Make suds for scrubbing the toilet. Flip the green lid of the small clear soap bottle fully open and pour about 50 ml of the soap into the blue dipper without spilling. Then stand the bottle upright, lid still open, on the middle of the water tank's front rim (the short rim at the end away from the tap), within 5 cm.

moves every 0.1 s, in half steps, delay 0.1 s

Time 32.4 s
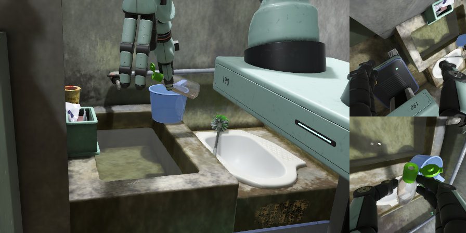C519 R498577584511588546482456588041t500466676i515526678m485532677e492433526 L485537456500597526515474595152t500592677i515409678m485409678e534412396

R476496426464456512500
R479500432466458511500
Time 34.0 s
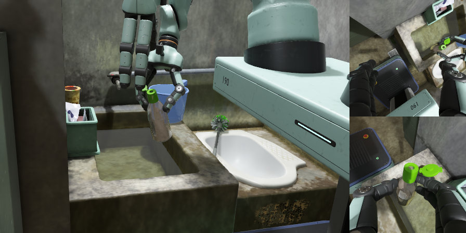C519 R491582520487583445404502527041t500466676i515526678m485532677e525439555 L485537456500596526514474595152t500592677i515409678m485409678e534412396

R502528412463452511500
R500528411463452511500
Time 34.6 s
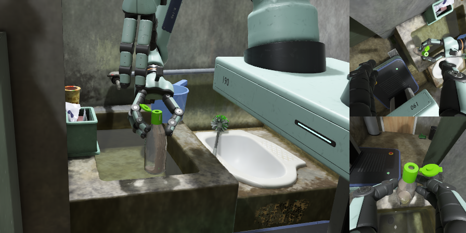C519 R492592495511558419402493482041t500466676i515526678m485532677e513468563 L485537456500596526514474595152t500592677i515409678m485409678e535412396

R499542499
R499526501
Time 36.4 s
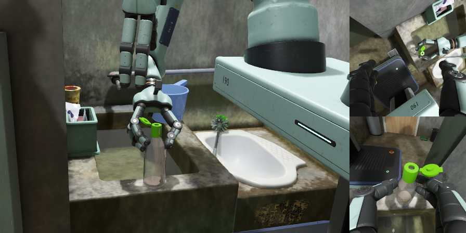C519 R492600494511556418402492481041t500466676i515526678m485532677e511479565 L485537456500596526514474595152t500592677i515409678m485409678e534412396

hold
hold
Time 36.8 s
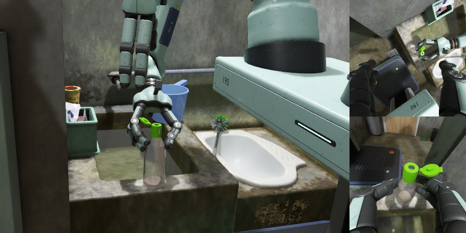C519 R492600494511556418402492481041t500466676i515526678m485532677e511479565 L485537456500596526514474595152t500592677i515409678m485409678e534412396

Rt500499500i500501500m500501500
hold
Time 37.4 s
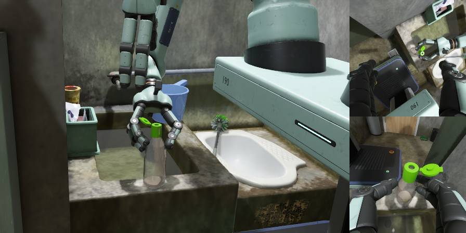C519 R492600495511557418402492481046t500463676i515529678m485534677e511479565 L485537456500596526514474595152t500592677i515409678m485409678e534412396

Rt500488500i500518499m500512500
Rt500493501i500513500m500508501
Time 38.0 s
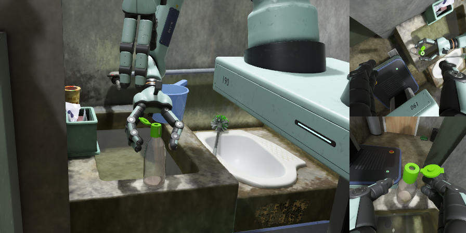C519 R492600494511557418402492481070t500453677i515546678m485545678e511479565 L485537456500596526514474595152t500592677i515409678m485409678e534412396

R497500520
R494496531
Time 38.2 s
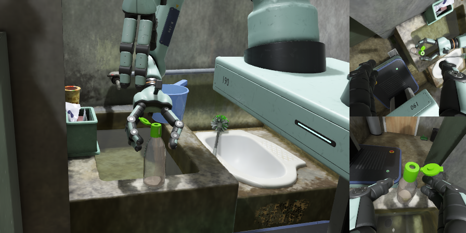C519 R492600496511557418402492481070t500453677i515546678m485545678e511478565 L485537456500596526514474595152t500592677i515409678m485409678e534412396

R492492544
R492488555
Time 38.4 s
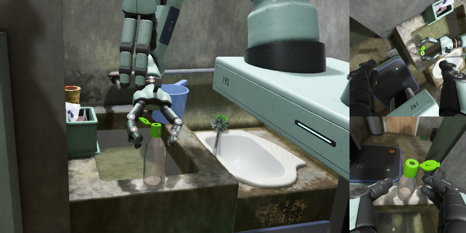C519 R492599500511557418402492481070t500453677i515546678m485545678e512478565 L485537456500596526514474595152t500592677i515409678m485409678e534412396

R487480565
R487470568
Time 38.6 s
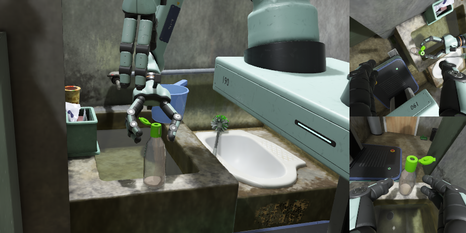C519 R491597506511557418402492481070t500453677i515546678m485545678e513476565 L485537456500596526514474595152t500592677i515409678m485409678e534412396

R489466563
R490468556
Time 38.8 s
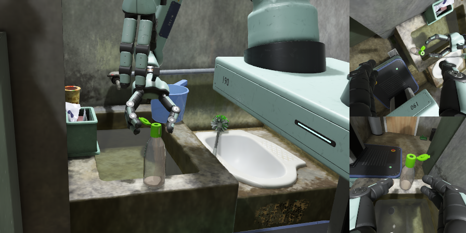C519 R490593513511557418402492481070t500453677i515546678m485545678e514474565 L485537456500596526514474595152t500592677i515409678m485409678e534412396

R492474541
R495482527
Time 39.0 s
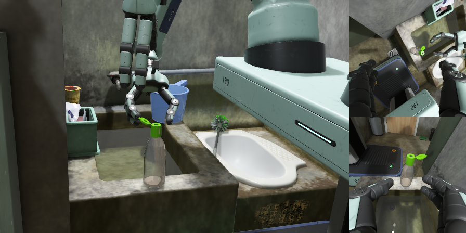C519 R489590519511557418402492481070t500453677i515546678m485545678e515471565 L485537456500596526514474595152t500592677i515409678m485409678e534412396

R497492514
R497500506
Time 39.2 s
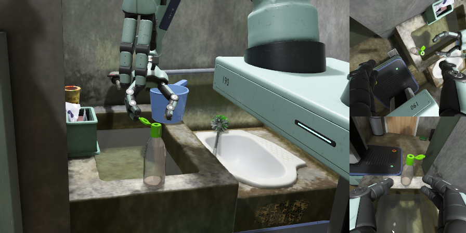C519 R489588521511557418402492481070t500453677i515546678m485545678e516470565 L485537456500596526514474595152t500592677i515409678m485409678e534412396

hold
hold
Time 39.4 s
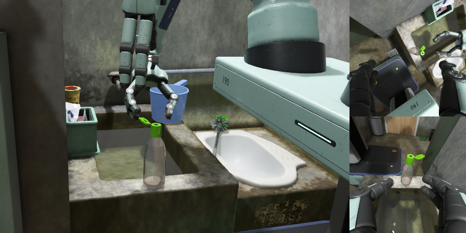C519 R488588522511557418402492481070t500453677i515546678m485545678e516469565 L485537456500597526514474595152t500592677i515409678m485409678e534412396

hold
hold
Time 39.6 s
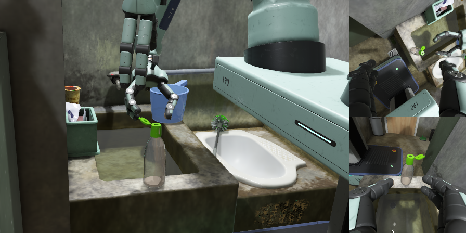C519 R488588522511557418402492481070t500453677i515546678m485545678e516470565 L485537456500596526514474595152t500592677i515409678m485409678e534412396

hold
hold
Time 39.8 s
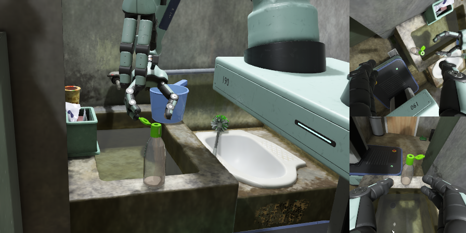C519 R488588522511557418402492481070t500453677i515546678m485545678e516470565 L485537456500597526514474595152t500592677i515409678m485409678e534412396

hold
hold
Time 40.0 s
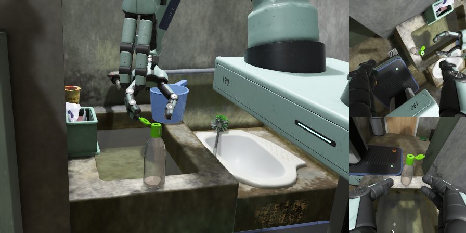C519 R488588522511557418402492481070t500453677i515546678m485545678e516470565 L485537456500597526514474595152t500592677i515409678m485409678e534412396

hold
hold
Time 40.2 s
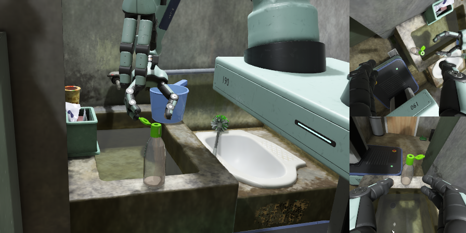C519 R488588522511557418402492481070t500453677i515546678m485545678e516470565 L485537456500597526514474595152t500592677i515409678m485409678e534412396

hold
hold
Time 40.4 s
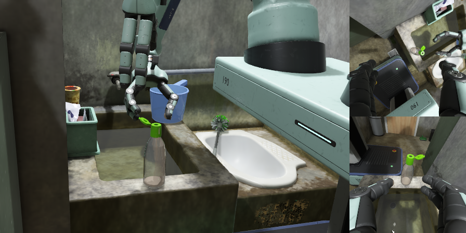C519 R488588522511557418402492481070t500453677i515546678m485545678e516470565 L485537456500597526514474595152t500592677i515409678m485409678e534412396

hold
hold
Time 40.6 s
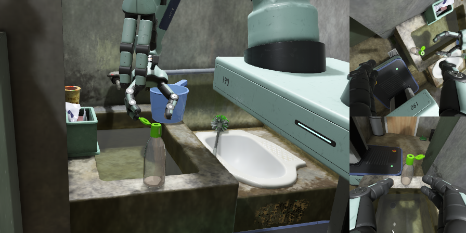C519 R488588522511557418402492481070t500453677i515546678m485545678e516470565 L485537456500597526514474595152t500592677i515409678m485409678e534412396

hold
hold
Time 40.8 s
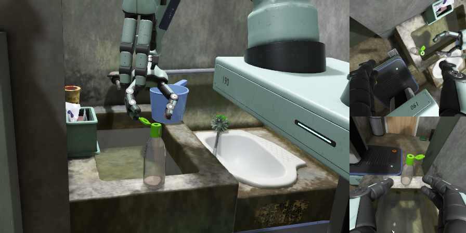C519 R488588522511557418402492481070t500453677i515546678m485545678e516470565 L485537456500597526514474595152t500592677i515409678m485409678e534412396

done
